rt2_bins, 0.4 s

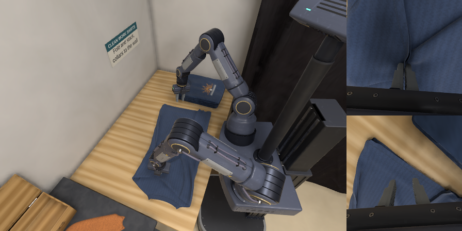R 403 -465 101, 10 7 -99, -90 -43 -12, 32. L 487 36 19, 10 -14 -98, -99 12 -12, 3. Base. Camera 328 483 980, 9 -67 -74, -100 -9 -5

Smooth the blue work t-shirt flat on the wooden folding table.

0 163 124 128 124 134 77 180 128 128 128 128 128 128 255 128 128 128
